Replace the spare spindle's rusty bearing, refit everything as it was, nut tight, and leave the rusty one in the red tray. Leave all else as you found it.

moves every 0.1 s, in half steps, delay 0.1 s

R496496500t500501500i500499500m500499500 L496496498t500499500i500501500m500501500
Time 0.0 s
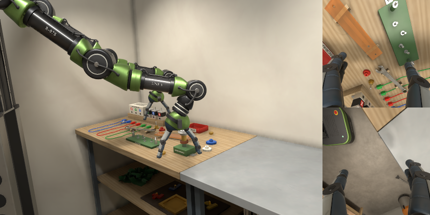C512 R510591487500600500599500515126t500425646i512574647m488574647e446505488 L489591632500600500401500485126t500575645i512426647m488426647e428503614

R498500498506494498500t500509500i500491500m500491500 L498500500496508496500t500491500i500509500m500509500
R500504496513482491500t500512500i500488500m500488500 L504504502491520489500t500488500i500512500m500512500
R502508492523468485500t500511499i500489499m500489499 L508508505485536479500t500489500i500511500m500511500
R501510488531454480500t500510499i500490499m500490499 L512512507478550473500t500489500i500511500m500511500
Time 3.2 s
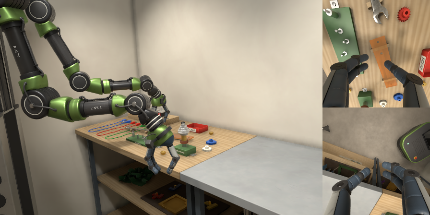C512 R495596463500600500408500538026t500478645i512521647m488521647e393535484 L493596629500600500587500549035t500527646i512474647m488474647e393529602

hold
hold
R496496500 L496496500
hold
L496498500
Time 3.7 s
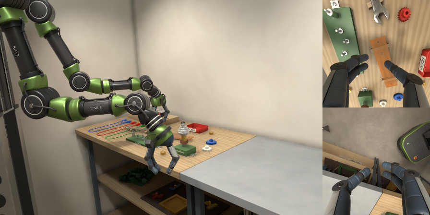C512 R494596463500600500408500538026t500478645i512521647m488521647e393535484 L493596629500600500587500550035t500527646i512474647m488474647e393530602

hold
hold
hold
B501498504
B504494515
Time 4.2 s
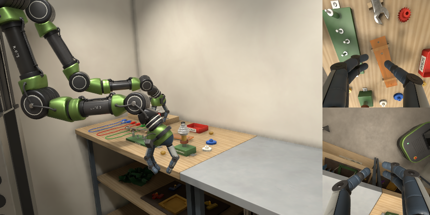C512 R494595463500600500408500538026t500478645i512521647m488521647e392535484 L492596629500600500587500550035t500527646i512474647m488474647e393530602

B508488530
B512482544
B515476555
B517473563
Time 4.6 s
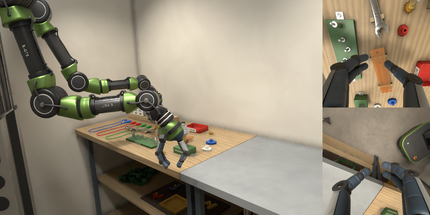C512 R506595474500600500404500528026t500478645i512521647m488521647e401535483 L486596639500600500581500559035t500527646i512474647m488474647e391530602

B519472568
B519472570
B519472569
B518474565
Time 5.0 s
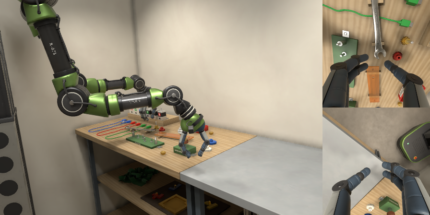C512 R527596497500600500400500508026t500478645i512521647m488521647e421535485 L474596654500600500567500574035t500527646i512474647m488474647e387530599

B515477557
B512481545
B508486532
B505493518
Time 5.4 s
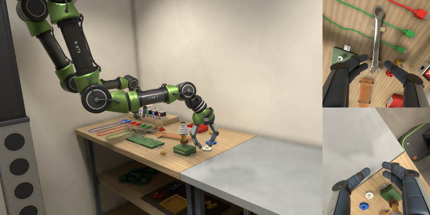C512 R539596519500600500400500492026t500478645i512521647m488521647e438535489 L461596665500600500554500584035t500527646i512474647m488474647e385530596

hold
hold
hold
hold
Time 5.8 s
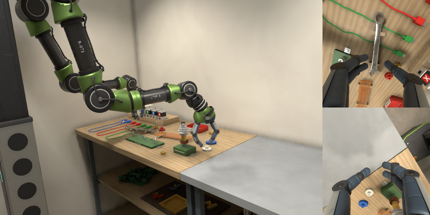C512 R540595522500600500401500490026t500478645i512521647m488521647e441535491 L459596666500600500553500585035t500527646i512474647m488474647e384530595

hold
hold
hold
hold
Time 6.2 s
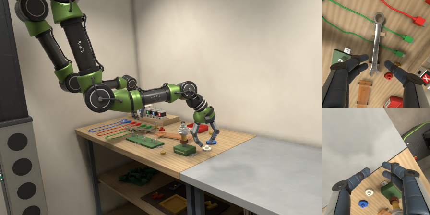C512 R540595522500600500401500490026t500478645i512521647m488521647e441535491 L459596666500600500553500585035t500527646i512474647m488474647e384530595

hold
hold
hold
L498516499t500499500i500501500m500501500
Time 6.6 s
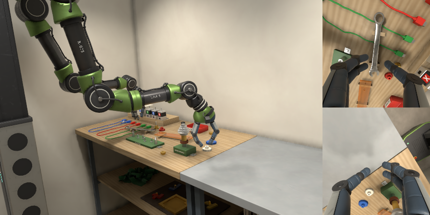C512 R540595522500600500401500490026t500478645i512521647m488521647e441535491 L459596666500600500553500585035t500527646i512474647m488474647e384530595

L496534498
L494560499
L494576499
L494578499
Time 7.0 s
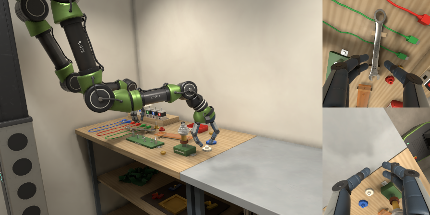C512 R540595522500600500401500490026t500478645i512521647m488521647e441535491 L459603666500600500553500585034t500526646i512475647m488475647e385529596

L496566498
L498544499
L498528499
L496514498
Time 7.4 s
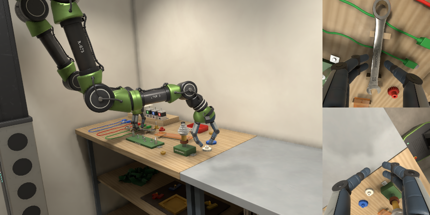C512 R540595522500600500401500490026t500478645i512521647m488521647e441535491 L459615666500600500553500585033t500526646i512475647m488475647e388528598

hold
hold
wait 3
L500500500
hold
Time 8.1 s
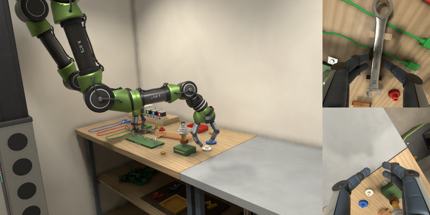C512 R540595522500600500401500490026t500478645i512521647m488521647e441535491 L458616666500600500553500585033t500526646i512475647m488475647e388527599

hold
L497498501
hold
hold
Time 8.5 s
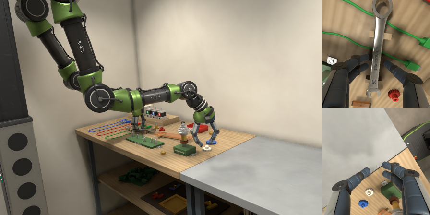C512 R540595522500600500401500490026t500478645i512521647m488521647e441535491 L459616666500600500553500585033t500526646i512475647m488475647e388527599

Lt500496500i500504500m500504500
Lt500495500i500505500m500505500
Lt500495500i500505500m500505500
Lt500495500i500505500m500505500
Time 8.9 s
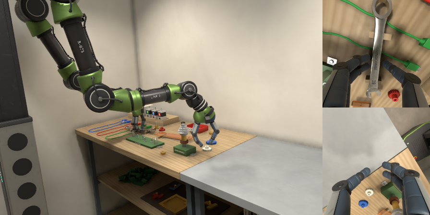C512 R540595522500600500401500490026t500478645i512521647m488521647e441535491 L458616666500600500553500585026t500522646i512479647m488479647e388527599

Lt500495500i500505500m500505500
Lt500495500i500505500m500505500
Lt500495500i500505500m500500499
Lt500493497i500505498m500506498
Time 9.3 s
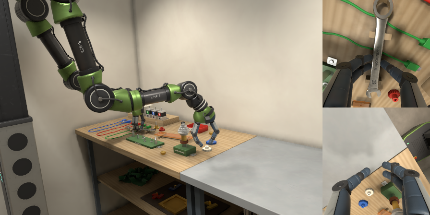C512 R540595522500600500401500490026t500478645i512521647m488521647e441535491 L458616666500600500553500585017t500518646i512483647m488483647e388527599

L498498499t500480490i500516493m500517493
Lt500468480i500526486m500527487
Lt500466478i500530484m500530485
hold
